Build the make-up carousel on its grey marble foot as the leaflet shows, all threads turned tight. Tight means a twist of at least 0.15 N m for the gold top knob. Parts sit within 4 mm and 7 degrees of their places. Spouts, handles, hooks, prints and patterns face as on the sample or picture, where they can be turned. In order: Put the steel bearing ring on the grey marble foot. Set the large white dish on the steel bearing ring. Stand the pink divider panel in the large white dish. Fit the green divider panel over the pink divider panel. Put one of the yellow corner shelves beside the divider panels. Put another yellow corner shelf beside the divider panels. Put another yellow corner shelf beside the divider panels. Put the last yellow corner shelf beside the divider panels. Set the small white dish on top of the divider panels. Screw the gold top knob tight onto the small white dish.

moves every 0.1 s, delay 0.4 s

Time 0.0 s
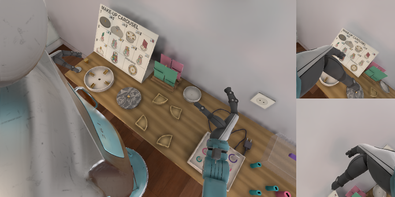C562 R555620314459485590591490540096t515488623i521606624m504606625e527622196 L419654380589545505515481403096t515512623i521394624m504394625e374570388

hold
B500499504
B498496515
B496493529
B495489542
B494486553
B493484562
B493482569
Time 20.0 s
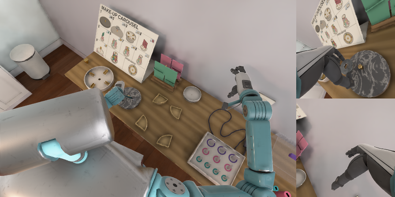C562 R596656352508587549514450585096t515488623i521606624m504606625e586653241 L470718373499600504510504401030t515484610i516423611m506455563e412698316

hold
hold
L499508501500500499500
L498515501
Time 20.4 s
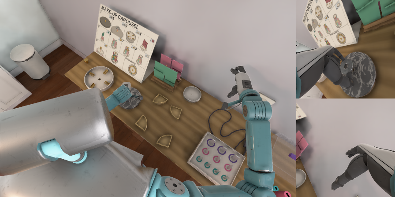C562 R596656352508586550514450585096t515488623i521606624m504606625e586653241 L473719373499600500510500401030t515484610i516423611m506455563e415697316

L498516501
L499512500
L500510500
L501509500
L500506500
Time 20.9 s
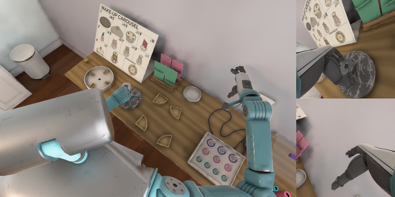C562 R596656352508586550514450585096t515488623i521606624m504606625e586653241 L472723373500600500510500401030t515484610i516423611m506455563e413698315

hold
hold
Lt500499500i500501500
L500500500t499500500i500501500
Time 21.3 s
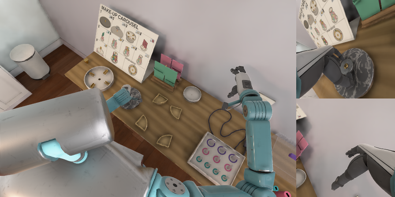C562 R596656352508586550514450585096t515488623i521606624m504606625e586653241 L472727373500600500510500401030t515484610i516423611m506455563e413698314

Lt500501502i500499502
L500499500t499501503i500498503
L500498500t499501503
L500498500t500501502
L500496500
L500490500
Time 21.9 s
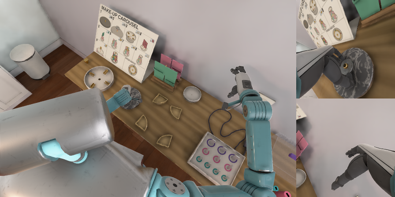C562 R596656352508586550514450585096t515488623i521606624m504606625e586653241 L472727373500600500510500401031t515485610i516423611m506455563e413698314

L500483500t501502500i500499500m500501504
L500477500i499498500m500501506
L500480500t500502499i499497500m500500506
Lt500502500m500500506
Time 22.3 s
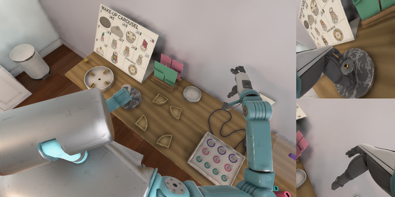C562 R596656352508586550514450585096t515488623i521606624m504606625e586653241 L472725373500600500510500401033t515486613i516421614m506455563e413698314

Lm500500505
L500500500t500501500m500501505
hold
Lt500501500i500498501
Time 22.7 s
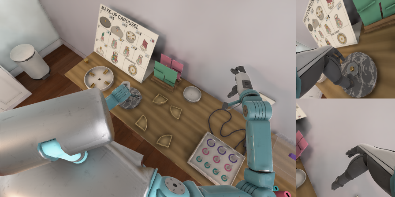C562 R596656352508586550514450585096t515488623i521606624m504606625e586653241 L472717373500600500510500401036t515488613i515418614m506456569e415697316

Lt501505506i501493507m499499512
Lt502512510i503485511m498486534
Lt500518510i505481509m499456548
Lt499517505i507486504m501442538
Lt500510501i506494500m502456516
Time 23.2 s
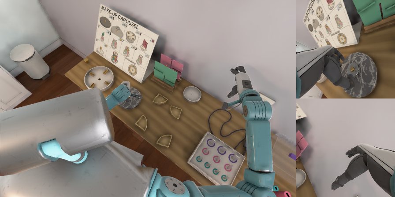C562 R596656352508586550514450585096t515488623i521606624m504606625e586653241 L472717373500600500510500401037t515489613i515417614m506457575e415697316

Lt499505499i504498500m502473502
hold
hold
Lt500501500
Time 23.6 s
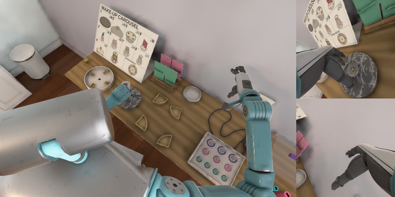C562 R596656352508586550514450585096t515488623i521606624m504606625e586653241 L472717373500600500510500401084t516507624i520396625m505420624e415697316

hold
hold
L483496505505506499500t500497501i500506501m500504500
L466492511509511498500t500491501i500512501m500509499e450503501
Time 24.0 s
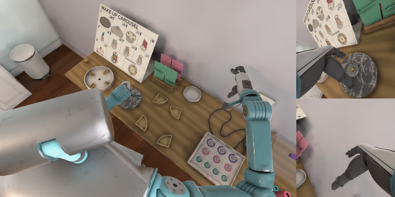C562 R596656352508586550514450585096t515488623i521606624m504606625e586653241 L472717373500600500510500401096t515512623i524394624m507393626e415697316

L456491513511513497500t500487501i500514500m500512499
L455492514510514498500t500488500i500512500m500511500
L454494514509515499500t500489500i500510500m500513500
L453496515507516500500t500494500i500506500m500511500
L451498516504516502500t500493500i500504500m500505500e434471501
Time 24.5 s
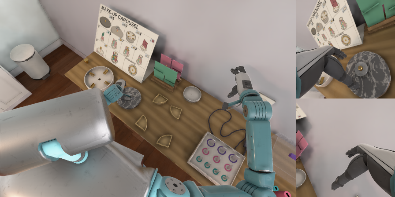C562 R596656352508586550514450585096t515488623i521606624m504606625e586653241 L461715377503599511498511401085t515504625i523406625m507402625e398698316

L451500518501515503500t500498500i500501500e438463504
L451503518498515503500t500494500i500503500m500501500e444456507
L451505518495516503500t500498500i500501500m500502500
L452506518493516503500t500497500i500502500
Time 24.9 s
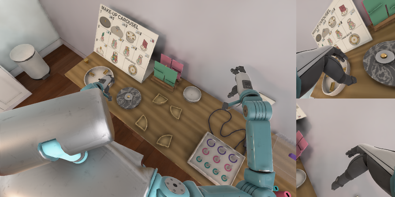C562 R596656352508586550514450585096t515488623i521606624m504606625e586653241 L441713384507598520475521405063t515494624i523416625m507415625e370690315

L456505517492514503500t499500500i500499500
L473502511495508502500m500501500
L490501504
hold
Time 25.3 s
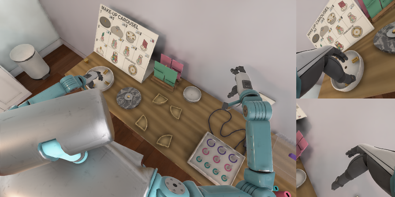C562 R596656352508586550514450585096t515488623i521606624m504606625e586653241 L420715391506599512452514413058t516490624i523418625m507416625e348669318

hold
L500512498
L500523497499501500500
L500527498
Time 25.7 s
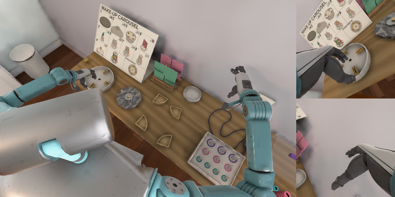C562 R596656352508586550514450585096t515488623i521606624m504606625e586653241 L413715394505600508446509416058t515490624i523417625m507416625e344661321

L500522499t500497500i500503500m500503500
L500513500t500495500i500505500m500505500
Lm500505500
L500500500500501500500t500496500i500505500m500505500
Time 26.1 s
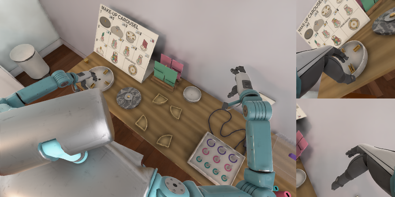C562 R596656352508586550514450585096t515488623i521606624m504606625e586653241 L413723393505600507445508417058t515490624i523417625m507417625e346664320

Lt500496500i500505500m500505500
L500501500500501500500t500496500i500505500m500505500
Lt500501500i500505500m500505500
Li500499500m500505500
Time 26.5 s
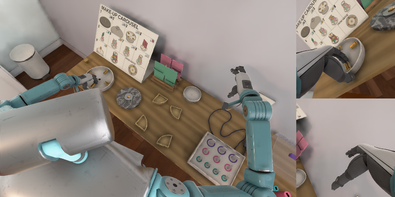C562 R596656352508586550514450585096t515488623i521606624m504606625e586653241 L413726393505600507445509417049t515485624i523422625m507421625e347666319

Lt500496500i500501500m500501500
Lt501487498i500503499m500502499
L500499499500499500500t501481497i499508499m500505498
L500489500t501481497i499508499m500507498
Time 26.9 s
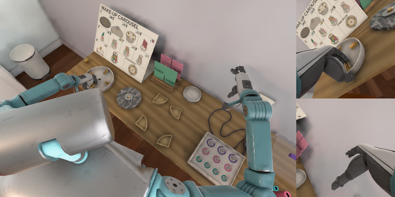C562 R596656352508586550514450585096t515488623i521606624m504606625e586653241 L413726393505600507444509418046t515486625i524425625m507426625e347666319

L500479500500499500500i499510498m499509498
L500483500
hold
L501497501
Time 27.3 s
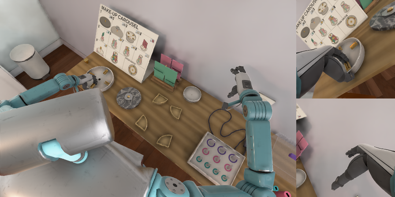C562 R596656352508587550514450585096t515488623i521606624m504606625e586653241 L413725393505600507445509417043t515483624i524425626m507425625e346665319

hold
L502497500501501500500
L507493496501507499500
L514488494501514499500
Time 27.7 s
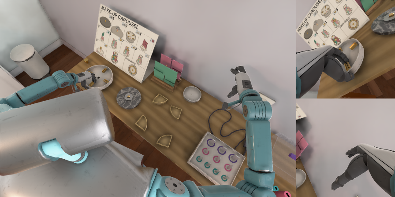C562 R596656352508586550514450585096t515488623i521606624m504606625e586653241 L413721393505600507445508417042t515483624i524426625m506425625e345663320

L519487492502517499500
L521488491502518499500i499504500m501512496
L521490491501518499500
L522491492501518499500
